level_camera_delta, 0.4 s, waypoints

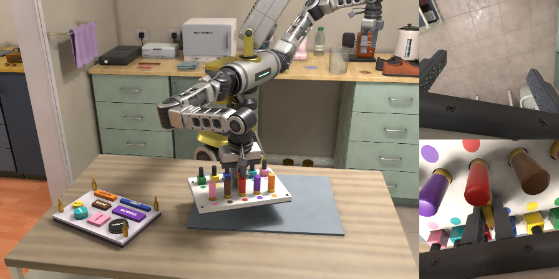R 68 635 1088, -4 98 17, -98 0 -22, 13. L 659 411 1799, 0 100 0, 61 0 79, 110. Base. Camera 738, -1 42 91, 100 2 0

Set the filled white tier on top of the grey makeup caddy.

R450480500501466499487 L500500500 B500500500
